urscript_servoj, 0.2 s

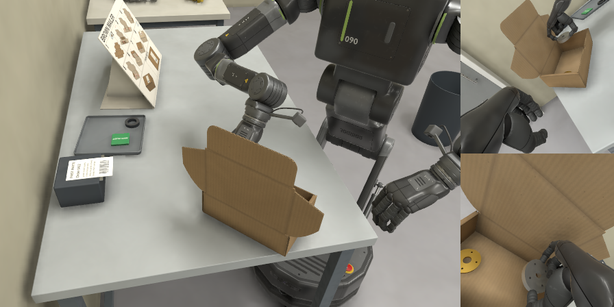R joints 49 33 -62 110 24 -87 64, 481 -116 908, 0 0 -100, 100 -5 0, 32, tips 15 15 110, 16 79 110, 6 45 63, -10 43 56, -22 41 51. L joints 66 71 -82 117 72 -37 6, 424 224 938, 7 -8 -99, -72 69 -11, 21, tips 15 -29 124, 21 -65 125, 4 -65 125, -12 -66 121, -27 -68 109. Torso joints 349. Base. Camera 1062 210 1551, -64 -40 -65, -56 83 4
servoj([0.8473, 0.5720, -1.0754, 1.9135, 0.4219, -1.5256, 1.1206]) # right
rq_move(170) # right
set_thumb([0.015, 0.015, 0.110]) # right
set_index([0.016, 0.079, 0.110]) # right
set_middle([0.006, 0.045, 0.063]) # right
set_ring([-0.010, 0.043, 0.056]) # right
set_little([-0.022, 0.041, 0.051]) # right
servoj([1.1466, 1.2357, -1.4359, 2.0487, 1.2484, -0.6433, 0.1019]) # left
rq_move(198) # left
set_thumb([0.015, -0.029, 0.124]) # left
set_index([0.021, -0.065, 0.125]) # left
set_middle([0.004, -0.065, 0.125]) # left
set_ring([-0.012, -0.066, 0.121]) # left
set_little([-0.027, -0.068, 0.109]) # left
set_torso([0.349])
set_base([0.000, 0.000, 0.0000])

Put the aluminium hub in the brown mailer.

servoj([0.8746, 0.4400, -1.1216, 1.8526, 0.3838, -1.5467, 1.1191]) # right
rq_move(210) # right
set_thumb([0.016, 0.023, 0.109]) # right
set_index([0.017, 0.071, 0.109]) # right
set_little([-0.021, 0.041, 0.052]) # right
servoj([1.1465, 1.2361, -1.4360, 2.0487, 1.2491, -0.6425, 0.1012]) # left
rq_move(197) # left
set_middle([0.004, -0.066, 0.125]) # left
set_little([-0.027, -0.067, 0.109]) # left
set_base([0.000, 0.000, 0.0002])
